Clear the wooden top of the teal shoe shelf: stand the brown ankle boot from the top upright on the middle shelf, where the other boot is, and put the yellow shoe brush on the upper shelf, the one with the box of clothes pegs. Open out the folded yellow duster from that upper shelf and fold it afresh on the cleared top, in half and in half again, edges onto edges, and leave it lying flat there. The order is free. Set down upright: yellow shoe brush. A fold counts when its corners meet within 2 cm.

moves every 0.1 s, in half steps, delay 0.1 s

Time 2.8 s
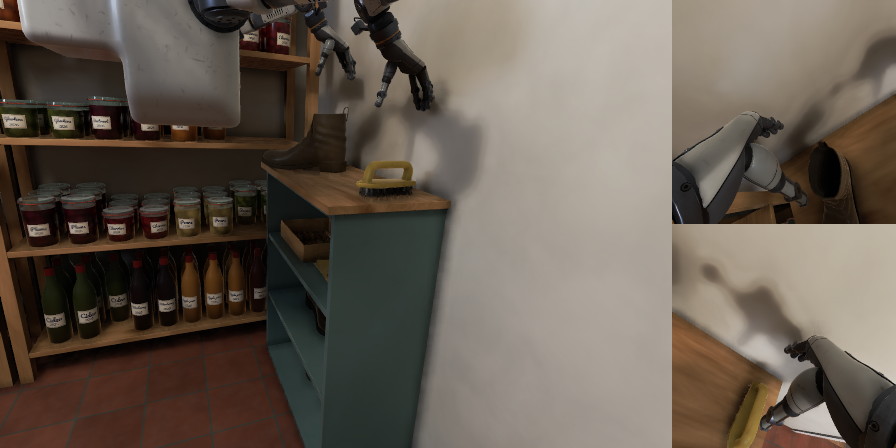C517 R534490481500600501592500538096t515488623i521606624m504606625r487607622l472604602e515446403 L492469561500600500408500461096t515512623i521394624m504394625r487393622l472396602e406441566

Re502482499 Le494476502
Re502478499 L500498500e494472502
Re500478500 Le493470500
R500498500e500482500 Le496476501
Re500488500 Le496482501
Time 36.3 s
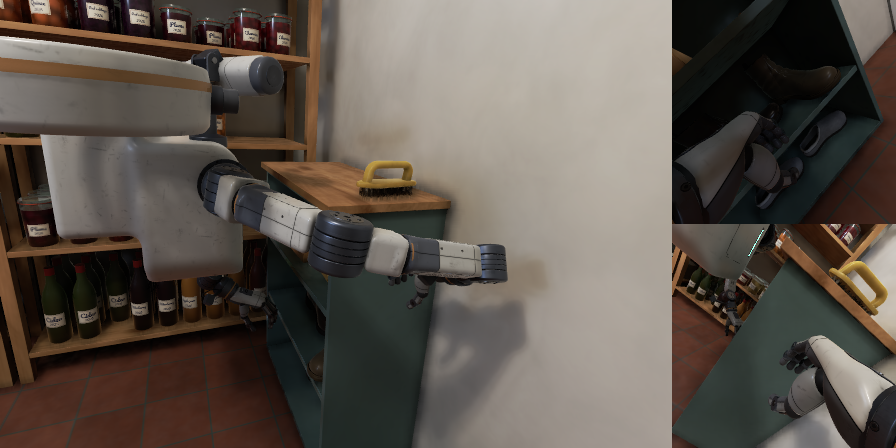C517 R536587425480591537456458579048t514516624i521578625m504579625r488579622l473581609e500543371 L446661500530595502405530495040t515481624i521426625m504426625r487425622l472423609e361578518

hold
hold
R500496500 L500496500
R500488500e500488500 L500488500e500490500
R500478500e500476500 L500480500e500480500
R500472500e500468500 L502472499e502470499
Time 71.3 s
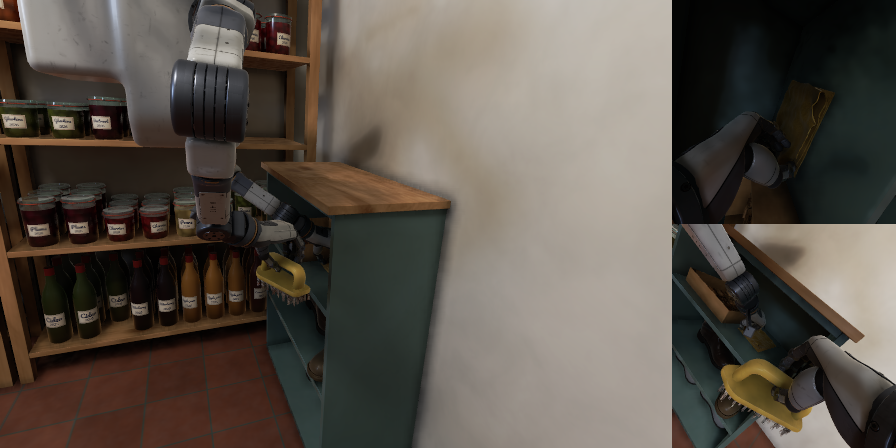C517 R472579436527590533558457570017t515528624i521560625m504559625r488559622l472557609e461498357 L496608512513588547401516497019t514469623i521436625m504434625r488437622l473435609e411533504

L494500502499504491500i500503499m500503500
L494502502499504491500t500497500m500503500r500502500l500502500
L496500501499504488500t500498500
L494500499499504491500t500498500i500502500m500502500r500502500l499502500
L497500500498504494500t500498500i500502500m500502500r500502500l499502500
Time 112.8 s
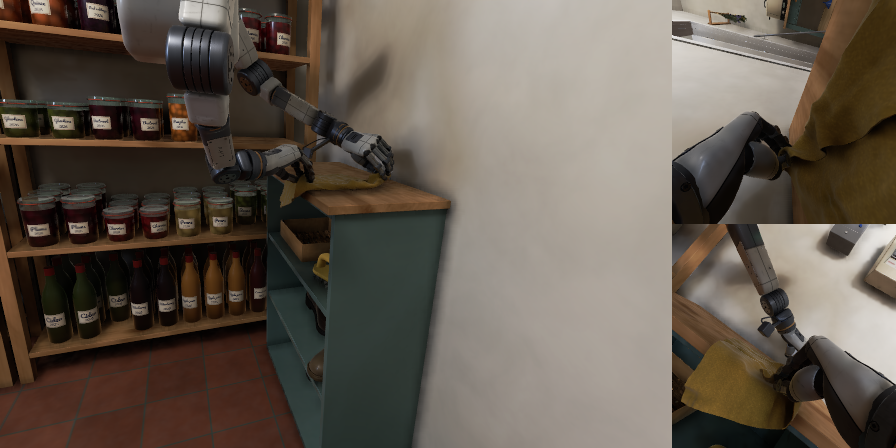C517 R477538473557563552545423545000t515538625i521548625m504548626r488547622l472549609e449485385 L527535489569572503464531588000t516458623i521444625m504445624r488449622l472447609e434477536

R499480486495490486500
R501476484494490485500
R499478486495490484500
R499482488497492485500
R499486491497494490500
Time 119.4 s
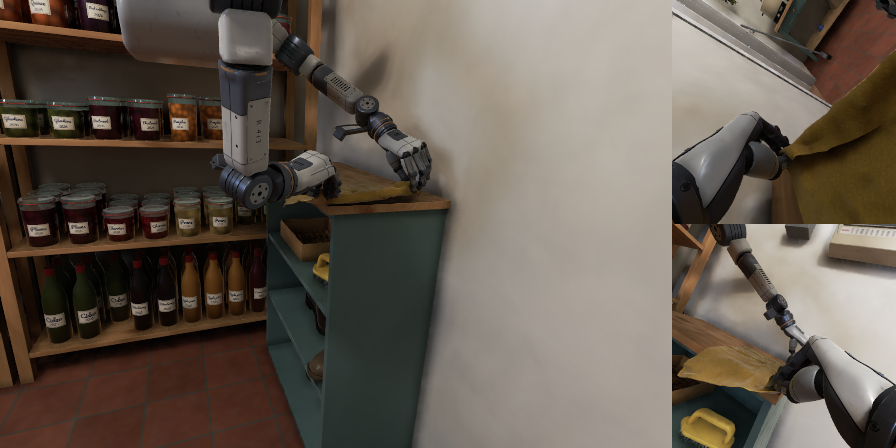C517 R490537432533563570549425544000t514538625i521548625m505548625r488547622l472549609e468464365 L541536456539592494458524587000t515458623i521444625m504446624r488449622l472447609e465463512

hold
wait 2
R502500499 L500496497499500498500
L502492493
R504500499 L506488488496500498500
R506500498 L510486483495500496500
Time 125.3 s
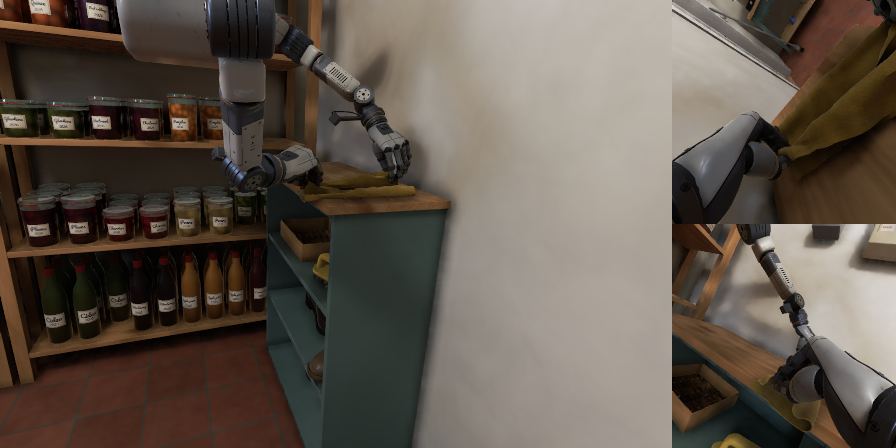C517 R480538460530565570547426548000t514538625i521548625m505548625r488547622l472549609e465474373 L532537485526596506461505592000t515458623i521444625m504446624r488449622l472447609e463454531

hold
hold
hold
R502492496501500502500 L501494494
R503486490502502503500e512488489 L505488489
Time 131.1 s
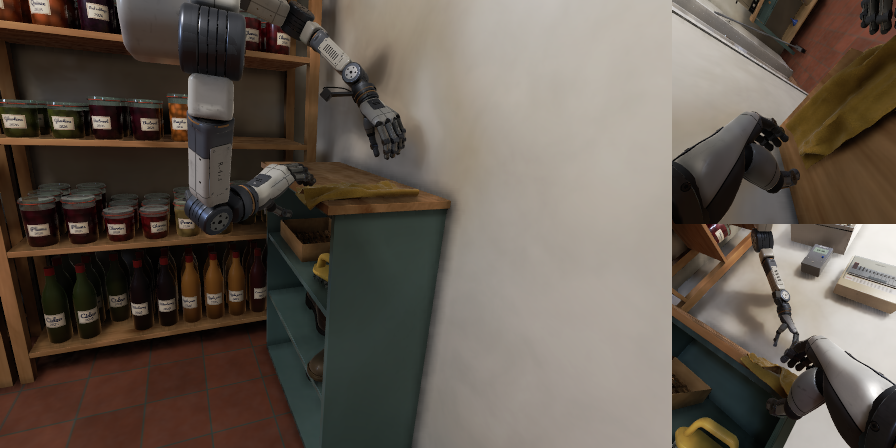C517 R476543443552550569530413540060t515509624i521584625m504584625r487585622l473587609e455480378 L526521490526596506461505592045t515483625i521423625m504423625r487423622l473421609e463437543

L490514503482500493500
L488518504476500490500
L486520505472500488500
L486522508471500487500
L488520507471500487500
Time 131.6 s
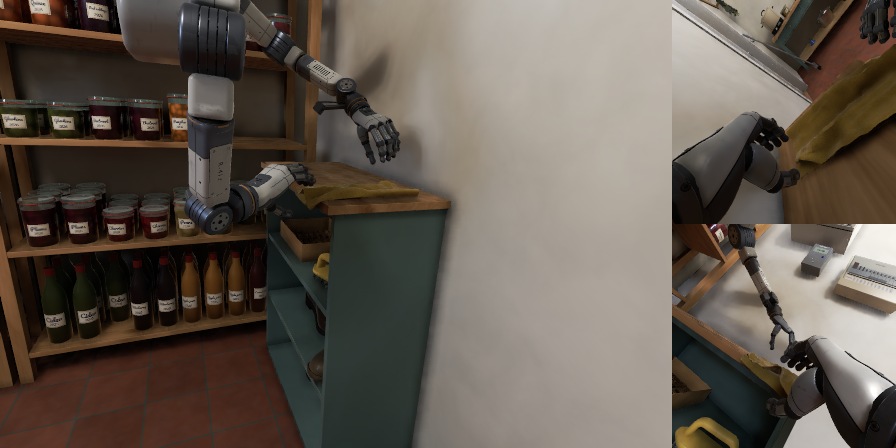C517 R476543443552550569530413540060t515509624i521584625m504584625r487585622l473587609e455480378 L523525489534593486462527589045t515483625i521423625m504423625r487423622l473421609e450454547

L486520505471500487500
L486522505469500485500
L488522504471500487500
L488522501475500489500
L492520499480500490500
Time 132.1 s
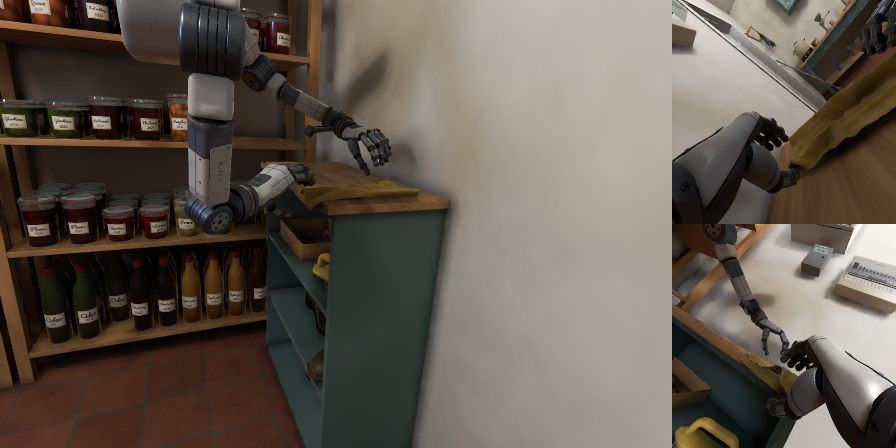C517 R476543443552550569530413540060t515509624i521584625m504584625r487585622l473587609e455480378 L520530490544581461467555577045t515483625i521423625m504423625r487423622l473421609e436473539

L496522498
L499522496496500498500
L499516496
L499510498
hold
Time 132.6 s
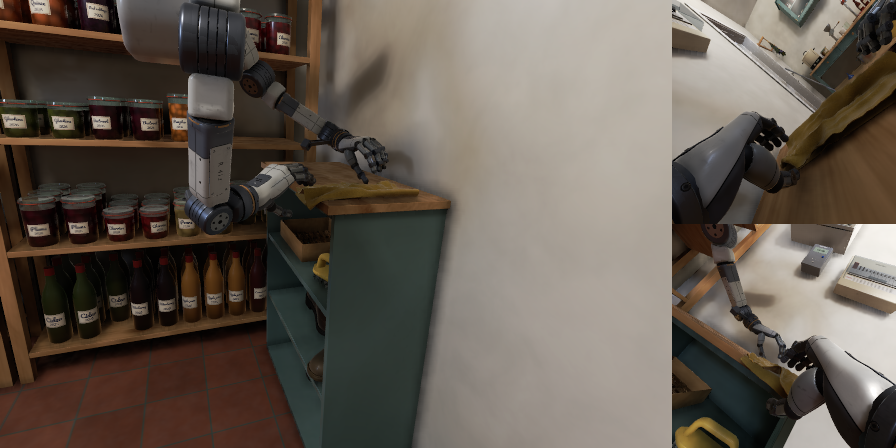C517 R476543443552550569530413540060t515509624i521584625m504584625r487585622l473587609e455480378 L519535489547576455469562572045t515483625i521423625m504423625r487423622l473421609e436478532

L500502500
hold
hold
L508500501502498499500t500494500i500504500m500505500r500505500l500505500
L518500504505496496500
L530502508505496494500t500494500i500504500m500505500r500505500l500505500
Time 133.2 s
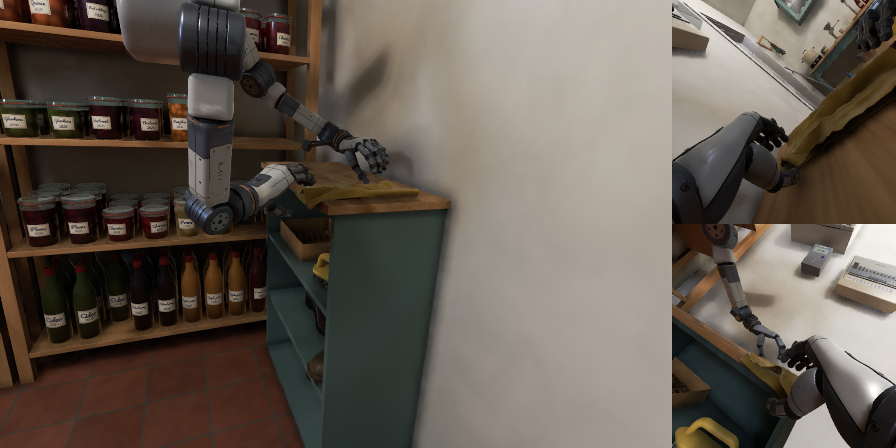C517 R476543443552550569530413540060t515509624i521584625m504584625r487585622l473587609e455480378 L520536489548576457469561572040t515481625i521425625m504425625r487425622l473423609e437478532

L537502510507494492500t500496500i500504500m500505500r500505500l500505500
L539502509507492492500i500504500
L532502504507494492500i500504500r500502500
L522502494504496495500t500497499i500501500
L515502487t500492498i500502499m500502499
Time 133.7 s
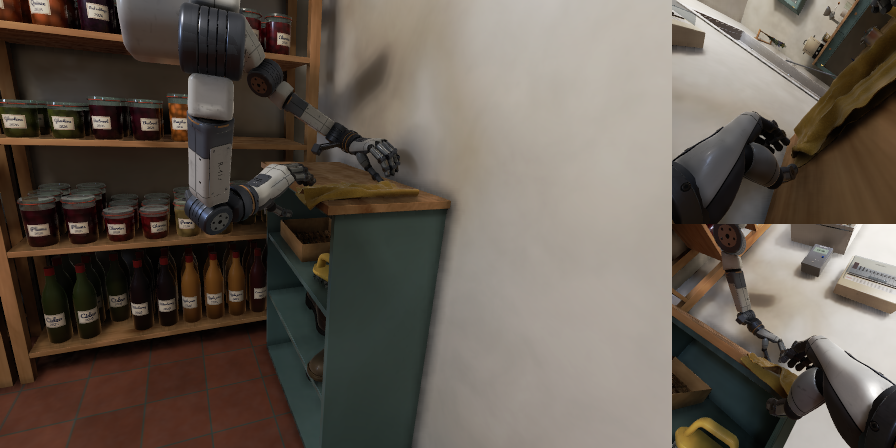C517 R476543443552550569530413540060t515509624i521584625m504584625r487585622l473587609e455480378 L529536491555575464469559574029t515475625i521431625m504431625r487431622l473429609e443478527

L509504481502498499500t499500500i500501500m501500500
L508502477t500502501
L505504476t500504501m500499500
L506502478
L505502484
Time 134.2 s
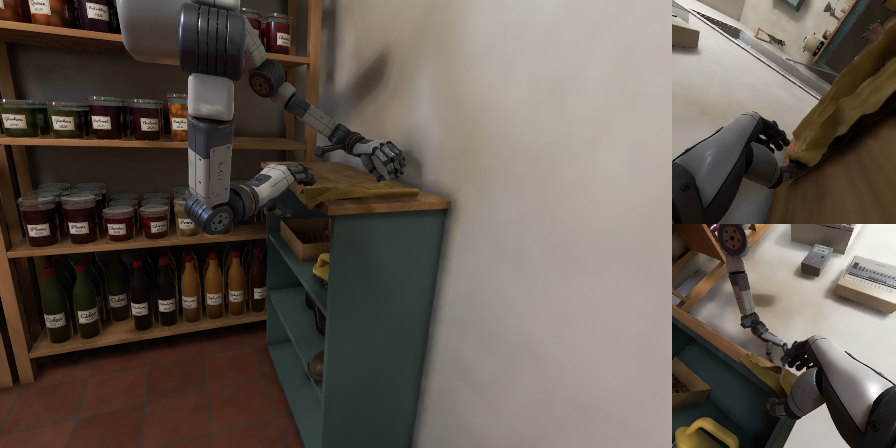C517 R476543443552550569530413540060t515509624i521584625m504584625r487585622l473587609e455480378 L532537486556575465468559574028t515474624i521432625m504432625r487431622l473429609e445478523

L503502488t500495500i500504500m500504500r500505500l500505500
L501502494
Lt500495500i500504500m500504500r500506500l500505500
L498502501t500495500i500504500m500505500r500506500l500505500
L497502500t500496500i500504500r500506500l500505500
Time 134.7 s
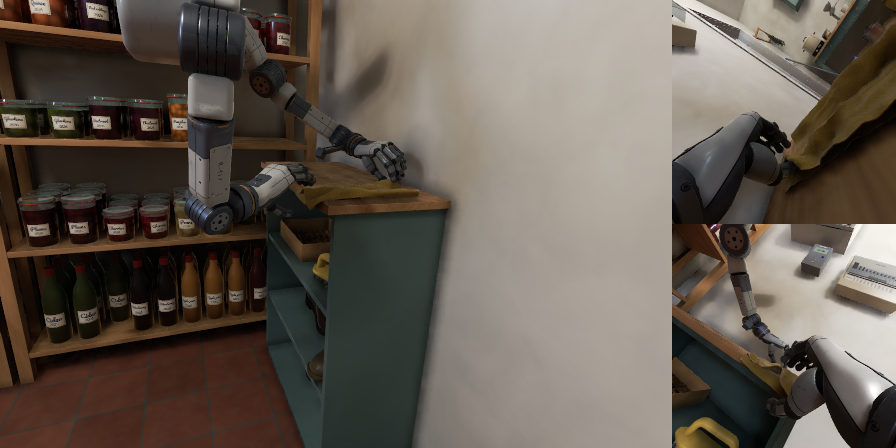C517 R476543443552550569530413540060t515509624i521584625m504584625r487585622l473587609e455480378 L532538484556575465468559574019t515470624i521436625m504436625r487437622l473434609e446478521

L497502500t500496500i500504500m500505500r500506500l500505500
L497502502t500496500i500504500m500505500r500506500l500505500
L498502504t500495500i500504500m500505500r500506500l500505500
L498502504t500495500i500504500m500505500r500506500l500505500
L498502504t500495500i500505500m500505500r500506500l500505500
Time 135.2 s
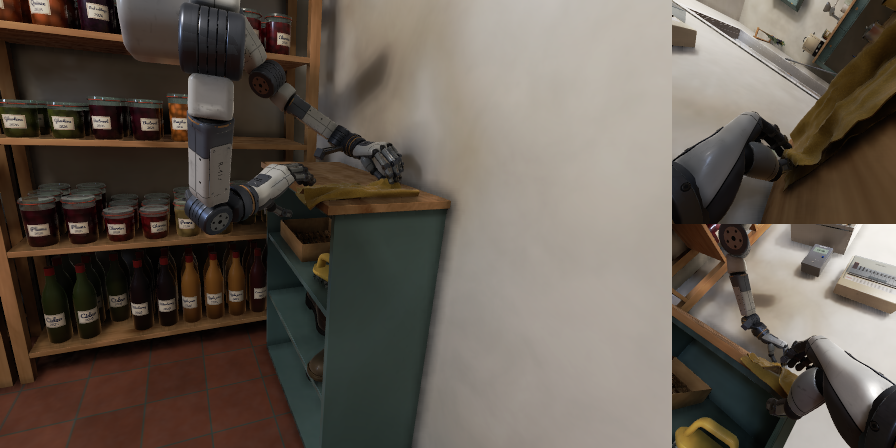C517 R476543443552550569530413540060t515509624i521584625m504584625r487585622l473587609e455480378 L532538484556575465468559574005t515463625i521442625m504443625r487446622l473442609e446478521

L495502504t500495500i500505500m500505500r500506500l500505500
Lt500495500i500505500m500505500l500505500
Lt500493500i500506500m500505500l500505500
Li500507499m500506499
L500500500t499497499i500508498
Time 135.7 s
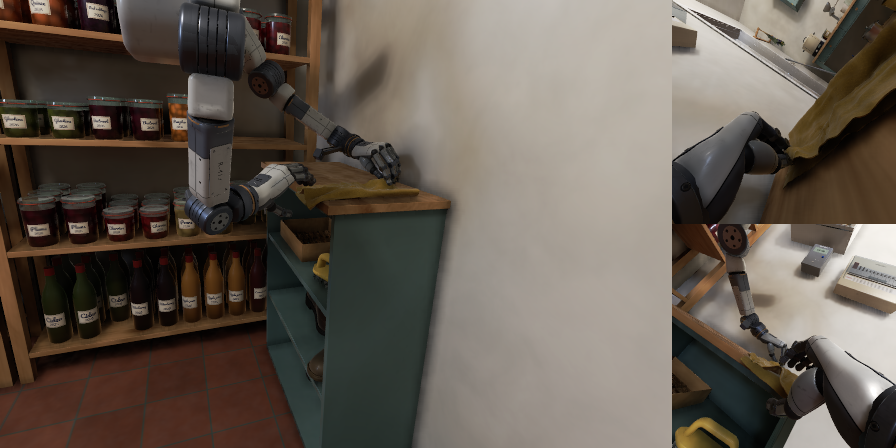C517 R476543443552550569530413540060t515509624i521584625m504584625r487585622l473587609e455480378 L531538485556575465468559574000t516460626i521445627m504449626r487453622l472450610e445479522

L500496503t500489497
L501492504t500484495i499510497m501505498
L499488506t501479494i499511496m501505498
L499484508
L497482510
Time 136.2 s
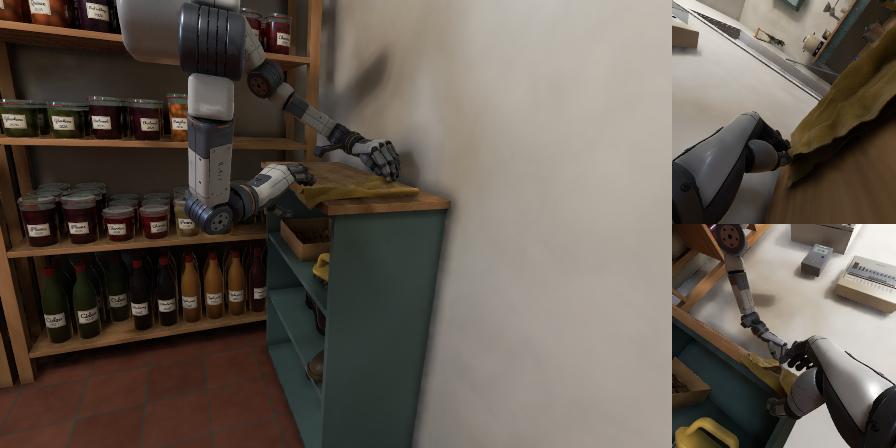C517 R476543443552550569530413540060t515509624i521584625m504584625r487585622l473587609e455480378 L531536486556575465468559574000t516460626i522446627m504452626r487453622l473451609e444479523

L497482510t500481494
L498486507
L499490506
hold
L500498500
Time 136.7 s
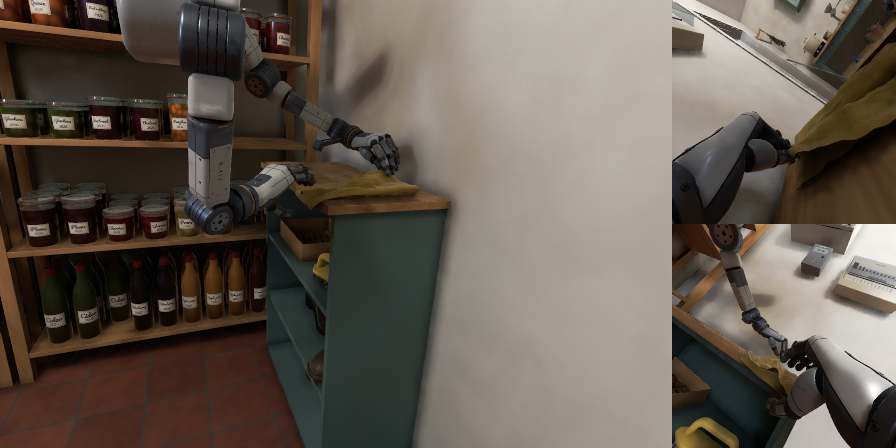C517 R476543443552550569530413540060t515509624i521584625m504584625r487585622l473587609e455480378 L530533488556575465468559574000t516459626i522446627m504453626r487453622l473451609e441478528

hold
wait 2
L499500506
L498500511
L499500518
L499498523
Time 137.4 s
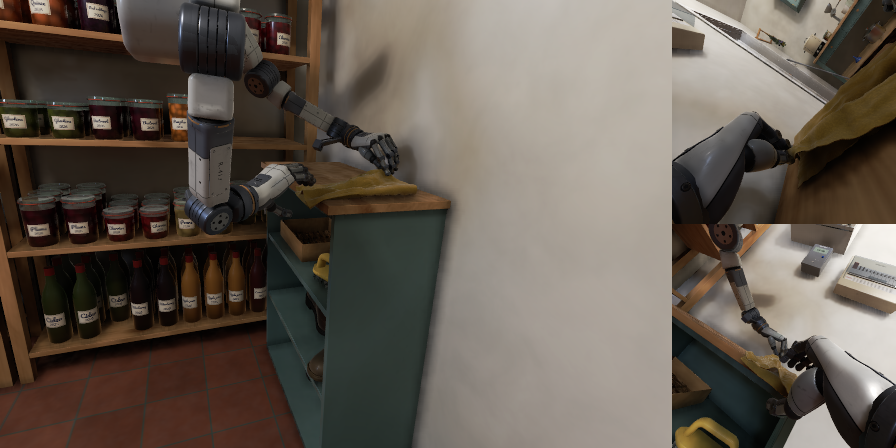C517 R476543443552550569530413540060t515509624i521584625m504584625r487585622l473587609e455480378 L530532489556575465468559574000t516459626i522446627m504453626r487453622l473451609e441478528

L498498524
L496500522
L497504520
L499506516
L499508508
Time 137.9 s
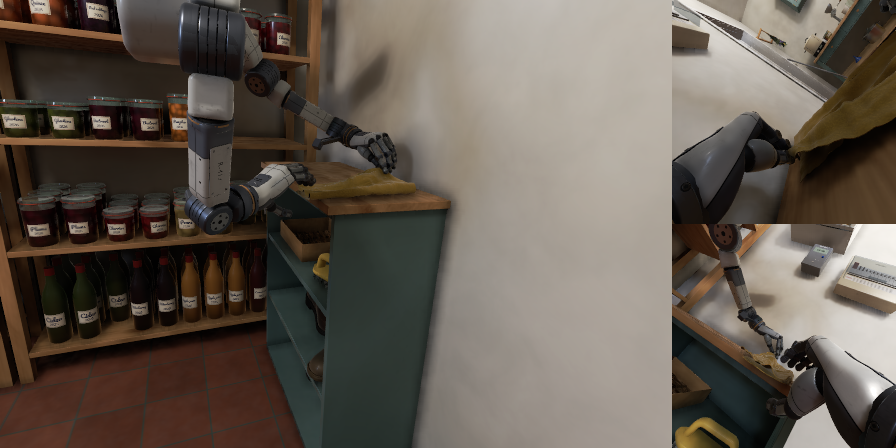C517 R476543443552550569530413540060t515509624i521584625m504584625r487585622l473587609e455480378 L529533495556575465468559574000t516459626i522446627m504453626r487453622l473451609e441477530

L500510503
L500512497
L501510494
L500510493
L499508488
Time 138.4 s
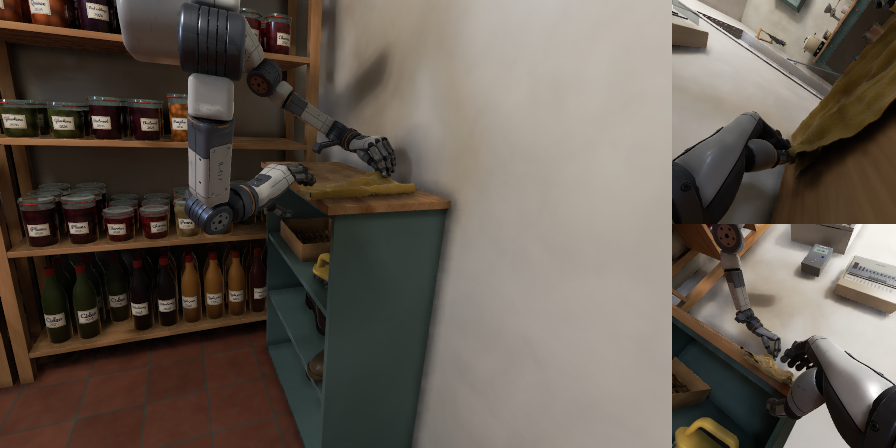C517 R476543443552550569530413540060t515509624i521584625m504584625r487585622l473587609e455480378 L529535495556575465468559574000t516459626i522446627m504453626r487453622l473451609e442477528

L498508487
L499508488
L499508488
L499508488
L499506488
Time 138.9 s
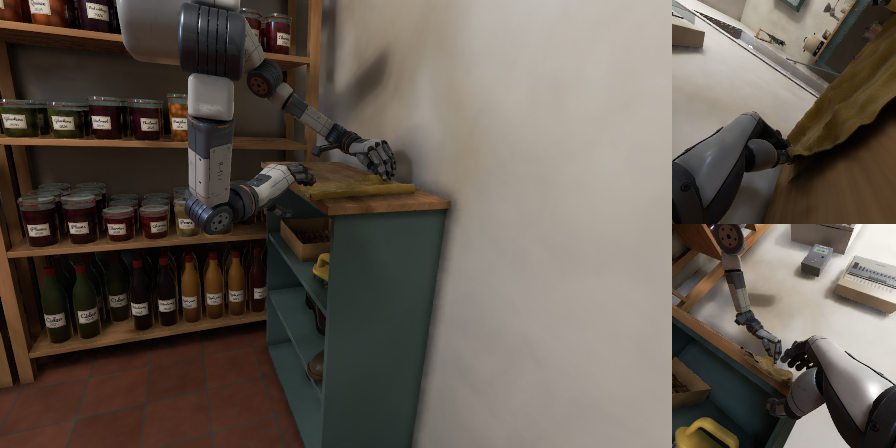C517 R476543443552550569530413540060t515509624i521584625m504584625r487585622l473587609e455480378 L529537492556575465468559574000t516459626i522446627m504453626r487453622l473451609e443478525

L500504493
L500502497
hold
L500500500
hold
Lt500482494
L500498497t499490496i498506497m500498499r500495500l499495500
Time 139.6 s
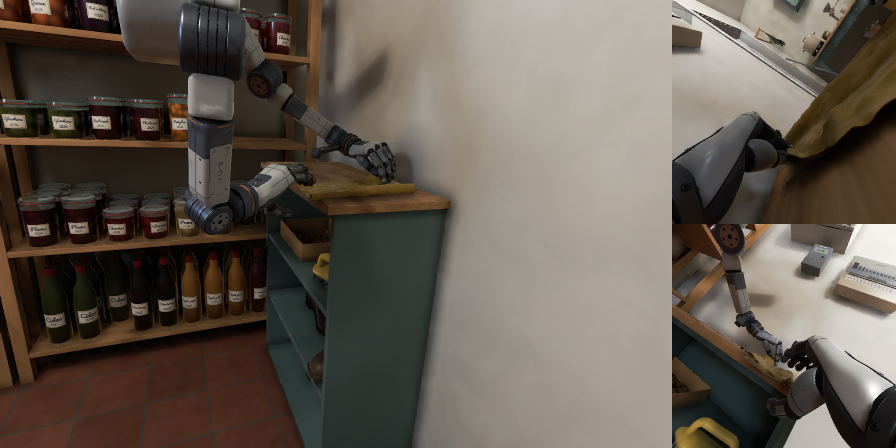C517 R476543443552550569530413540060t515509624i521584625m504584625r487585622l473587609e455480378 L529538491556575465468559574000t516459626i522446627m504453626r487453622l473451609e443479524

L502498496t499504498i499495499m499487500r500489500l499488501
L502498496t499514499i499487500m500480500r499481500l499481501e505494506
L504496495t500517498i499484499m500482500r500486500l500483500e503494508
L502496496t500514499i500489499m500489500r501491499e500498503
L501496494t500506500i500496499m500496500r501495500e497502500
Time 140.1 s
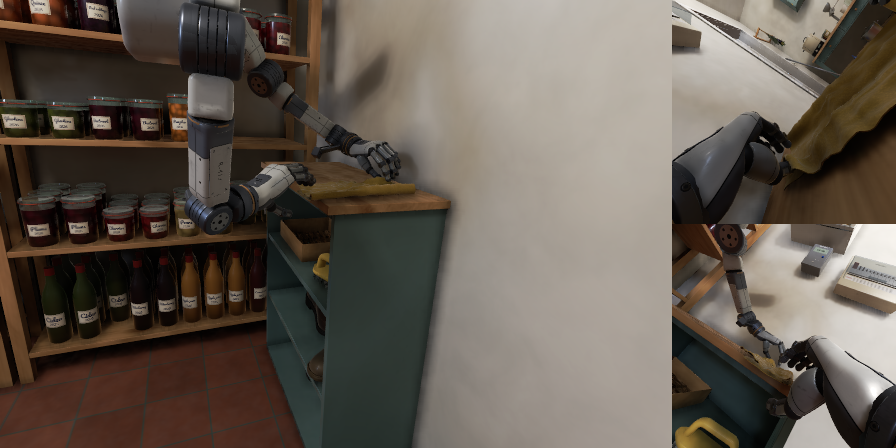C517 R476543443552550569530413540060t515509624i521584625m504584625r487585622l473587609e455480378 L530538489556575465468559574023t515472624i521433626m504434625r487435622l472432610e444478525

L501496494r500496500
L502496496i500501500
L502496496
L501496494
L500498493
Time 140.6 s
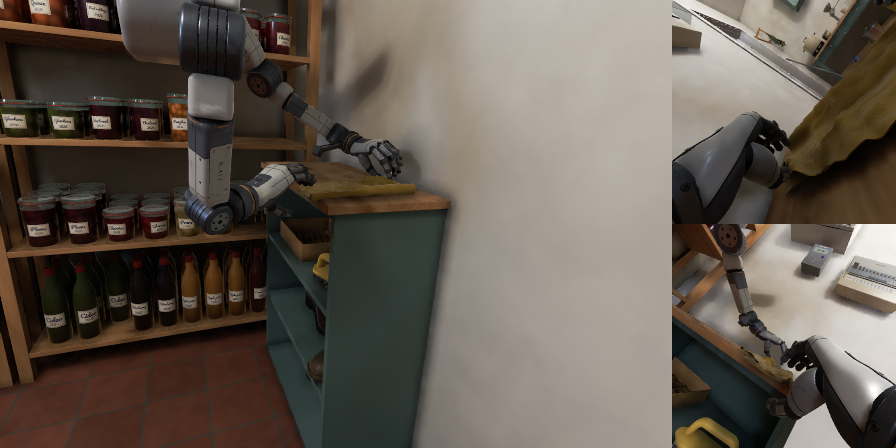C517 R476543443552550569530413540060t515509624i521584625m504584625r487585622l473587609e455480378 L530537488556575465468559574029t515475625i521432625m504431625r487431622l472429610e443478525

L496500491
L491498487
L488498487
L488498487
L485500486
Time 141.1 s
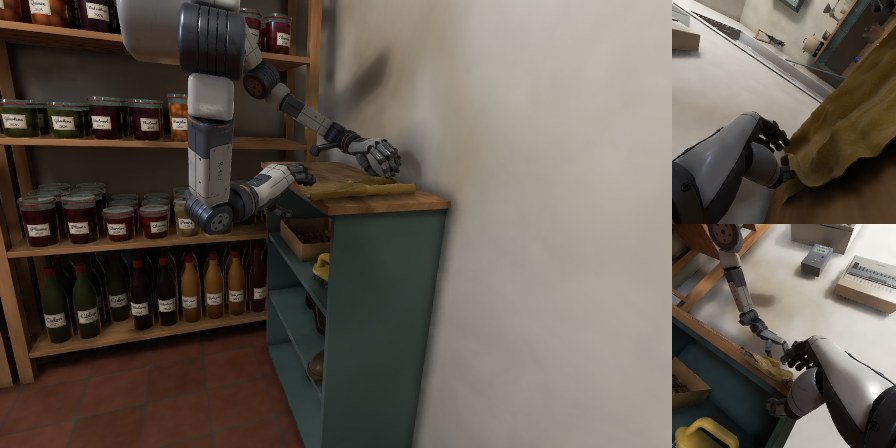C517 R476543443552550569530413540060t515509624i521584625m504584625r487585622l473587609e455480378 L528536485556575465468559574028t515475625i521432625m504431625r487431622l472429610e440479526

L483498487
L483498490
L485496489
L487494489
L492492493
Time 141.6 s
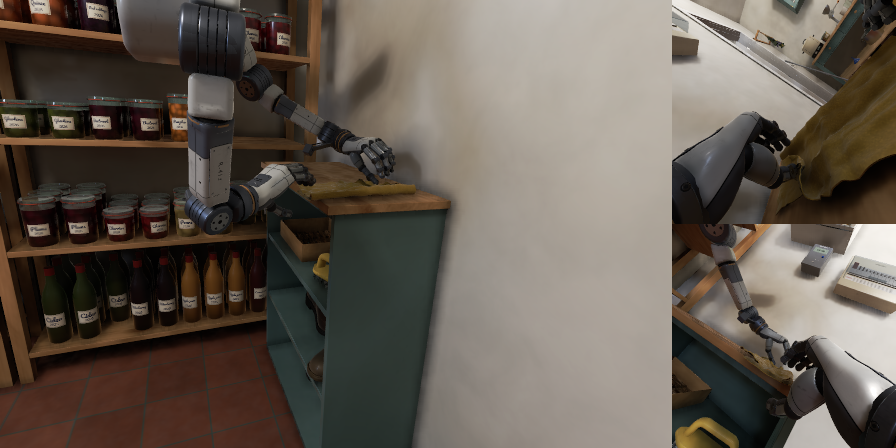C517 R476543443552550569530413540060t515509624i521584625m504584625r487585622l473587609e455480378 L524535482556575465468559574028t515475625i521432625m504431625r487431622l472429610e435481528

L496490495
L502488496
L503486498
L504488499
L502492499
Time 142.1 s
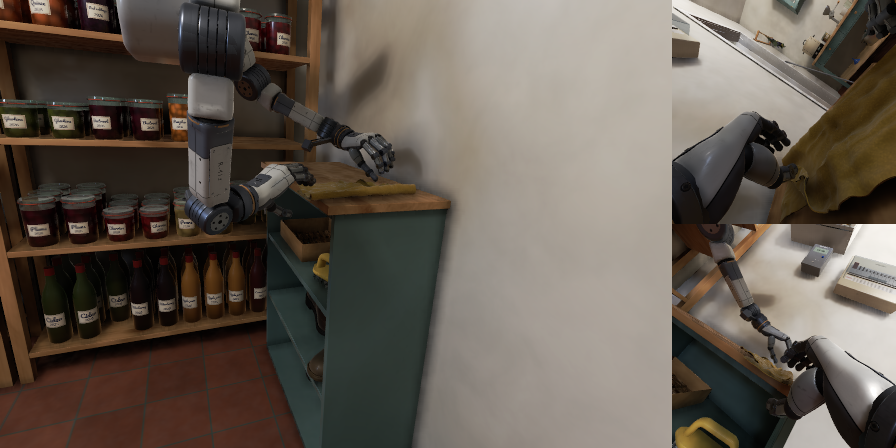C517 R476543443552550569530413540060t515509624i521584625m504584625r487585622l473587609e455480378 L523532481556575465468559574028t515475625i521432625m504431625r487431622l472429610e433481530

hold
L500498500
hold
hold
hold
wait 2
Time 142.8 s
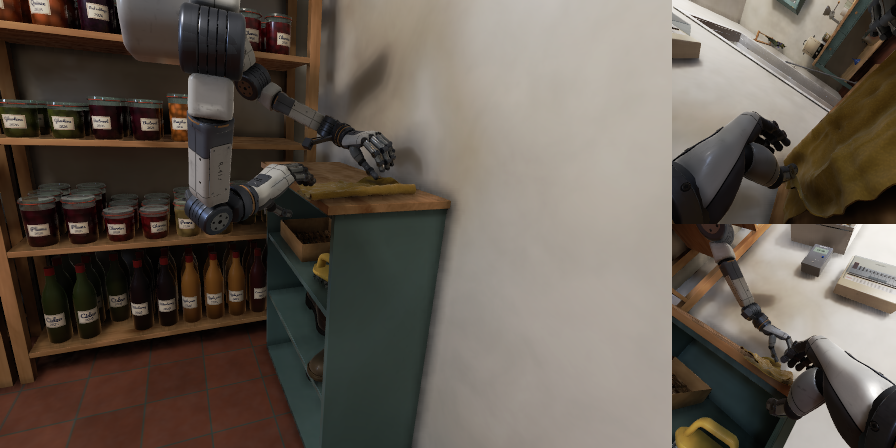C517 R476543443552550569530413540060t515509624i521584625m504584625r487585622l473587609e455480378 L524531481556575465468559574028t515475625i521432625m504431625r487431622l472429610e433480530

hold
hold
hold
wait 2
L500500503
L494500512
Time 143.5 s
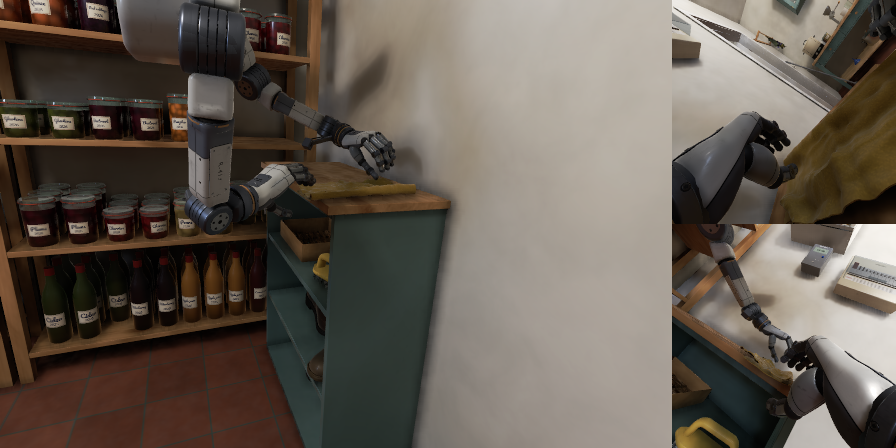C517 R476543443552550569530413540060t515509624i521584625m504584625r487585622l473587609e455480378 L524531481556575465468559574028t515475625i521432625m504431625r487431622l472429610e433480530

L484502526
L476502542
L470502554e475490530
L470506557
L473508552
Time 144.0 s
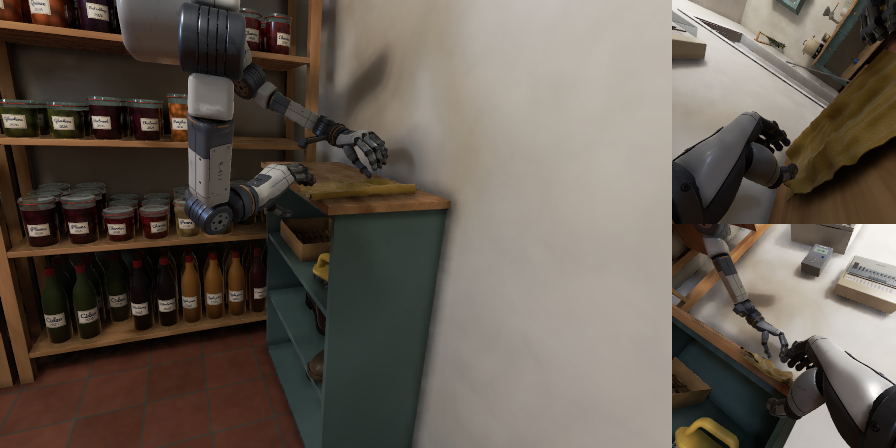C517 R476543443552550569530413540060t515509624i521584625m504584625r487585622l473587609e455480378 L519532489556575465468559574028t515475625i521432625m504431625r487431622l472429610e429479535

L482514533
L490518517
L498522507
L500524503
L502516493
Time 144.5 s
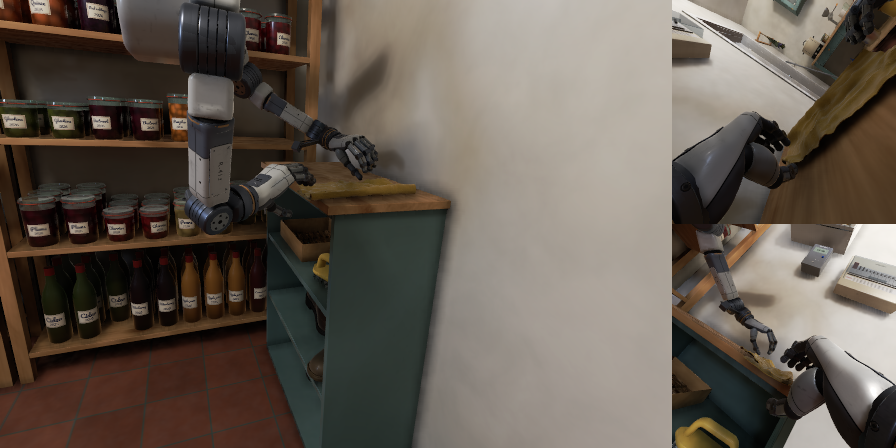C517 R476543443552550569530413540060t515509624i521584625m504584625r487585622l473587609e455480378 L515536497556575465468559574028t515475625i521432625m504431625r487431622l472429610e426479536

L505508486
L507504482
L507502482
L507502485
L505500489t500495500i500504500m500505500r500505500l500506500
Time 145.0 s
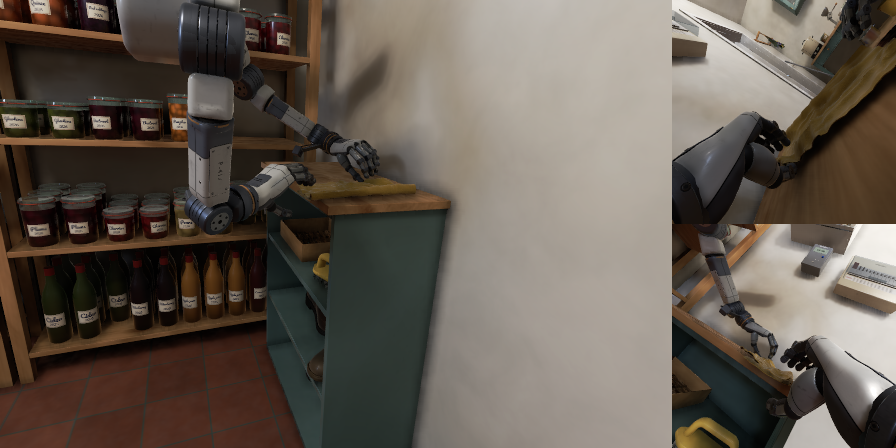C517 R476543443552550569530413540060t515509624i521584625m504584625r487585622l473587609e455480378 L516538494556575465468559574027t515474625i521432625m504431625r487431622l472429610e428480533

L502500493
Lt500494500i500504500m500505500r500505500l501506499
L500498500t500495500i500505500m500505500r500505500l501507499
L500496500t500495500m500505500r500505500l500506500
Lt500495500i500505500m500505500r500506500
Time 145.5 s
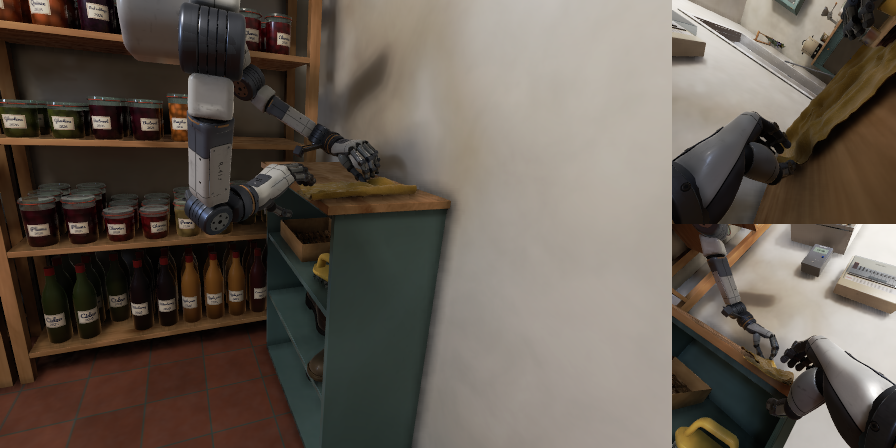C517 R476543443552550569530413540060t515509624i521584625m504584625r487585622l473587609e455480378 L517538492556575465468559574016t515468625i521436625m504437625r487437622l473437609e429481532

L502498499t500495500i500505500m500505500r500506500l500505500
L502498499t500495500i500505500m500505500r500506500l500506500
L502496499t500495500i500505500m500505500r500506500l500506500
L498498501t500495500i500505500m500506500r500506500l500505500
L498502504t500494500i500505500m500506500r500506500l500505500
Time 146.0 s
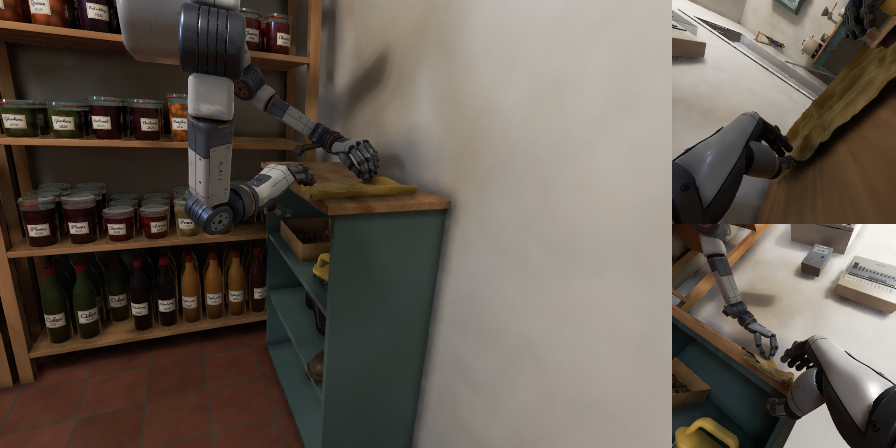C517 R476543443552550569530413540060t515509624i521584625m504584625r487585622l473587609e455480378 L517537492556575465468559574001t515461625i521444625m504445626r487446622l472446609e429481533

Lt500494500i500506500m500506500r500505500
Li500506499m500505500
Li500504499m500502499
Lt501490497i499507498m500504498
L502494499t501486495i499508497m501505497
